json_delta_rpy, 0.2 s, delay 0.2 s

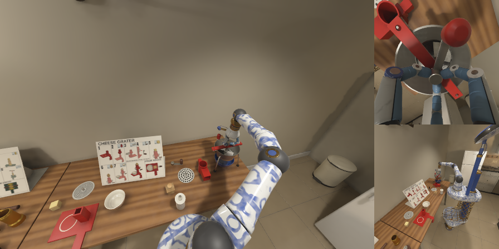R 427 -471 206, 11 0 -99, 14 -99 2, 18, tips 0 -19 132, 13 9 132, -13 8 131. Base. Camera 16 106 823, 71 -42 -57, -51 -86 0

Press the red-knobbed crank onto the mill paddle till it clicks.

{"arm": {"position": {"x": -0.2, "y": 0.3, "z": 0.3}, "grip": 0.02, "thumb": {"thumb_x": 0.0, "thumb_y": -9.9, "thumb_z": 9.0}, "index": {"index_x": 11.0, "index_y": 7.0, "index_z": 14.5}, "middle": {"middle_x": -10.0, "middle_y": 6.2, "middle_z": 12.8}}}
